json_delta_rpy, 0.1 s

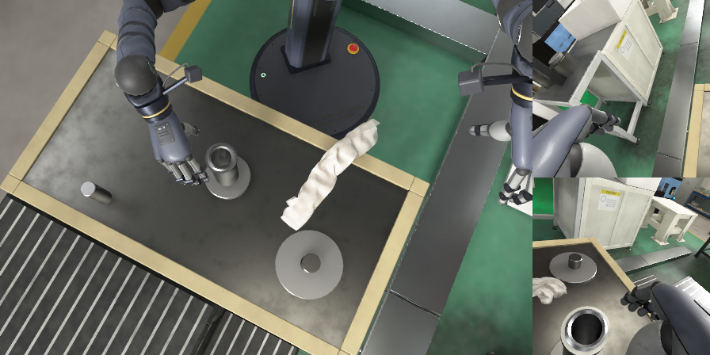R 393 -493 213, 8 30 -95, 99 -14 4, 93, tips 15 -7 124, 21 102 125, 4 100 125, -13 101 122, -27 97 106. L 629 -48 454, 0 0 -100, -100 0 0, 96, tips 15 12 123, 21 -106 124, 4 -106 125, -13 -107 122, -28 -104 102. Camera 687 -443 1093, -22 8 -97, 31 95 1

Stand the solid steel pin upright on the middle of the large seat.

{"right": {"position": {"x": -4.2, "y": -22.1, "z": -5.0}, "rotation": {"roll": 0.2, "pitch": 0.4, "yaw": -1.3}, "grip": 0.96}}
